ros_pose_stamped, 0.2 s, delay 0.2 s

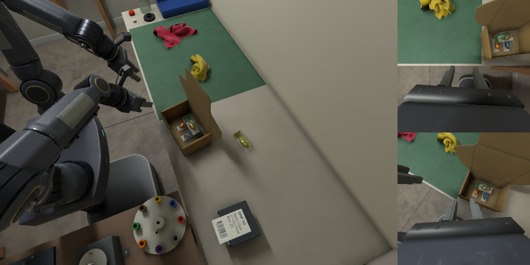R 412 6 241, 48 31 -82, 59 -81 4, 30. L 406 180 223, 39 -2 -92, -6 -100 -1, 43. Base. Camera 472 -489 820, 12 46 -88, 94 -34 -4
right_pose: {position: {x: 0.4121, y: 0.0056, z: 0.2414}, orientation: {x: -0.906, y: -0.302, z: -0.288, w: 0.074}}
right_gripper: {position: 0.0303}
left_pose: {position: {x: 0.4060, y: 0.1796, z: 0.2226}, orientation: {x: 0.979, y: -0.029, z: 0.201, w: 0.003}}
left_gripper: {position: 0.0435}
base: {forward: 0.0000, left: 0.0000, turn_left: 0.000}

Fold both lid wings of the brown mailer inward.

right_pose: {position: {x: 0.4161, y: 0.0057, z: 0.2399}, orientation: {x: -0.906, y: -0.302, z: -0.286, w: 0.075}}
left_pose: {position: {x: 0.4100, y: 0.1796, z: 0.2210}, orientation: {x: 0.980, y: -0.029, z: 0.198, w: 0.003}}
base: {forward: 0.0024, left: -0.0001, turn_left: 0.000}
